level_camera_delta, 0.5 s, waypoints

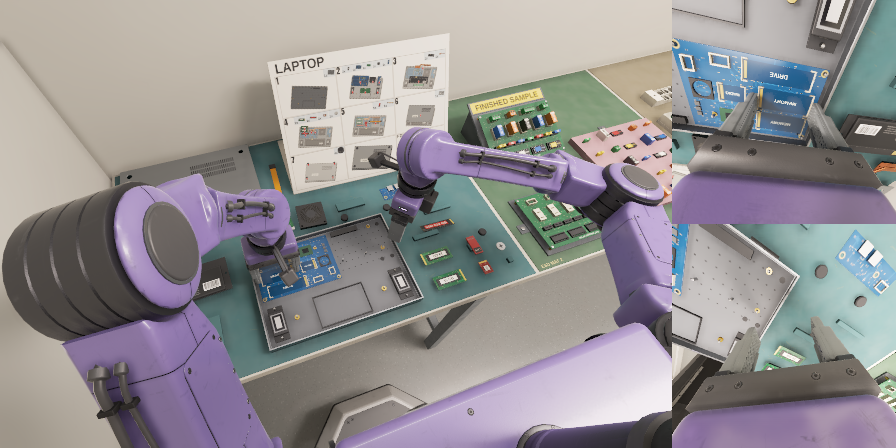R 157 639 419, 0 100 0, 47 0 88, 72. L -110 688 326, 0 100 0, -94 0 -34, 71. Base. Camera 712, 2 84 54, 100 -2 0

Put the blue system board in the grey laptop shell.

R500500500 L500500500500500500515 B500500500
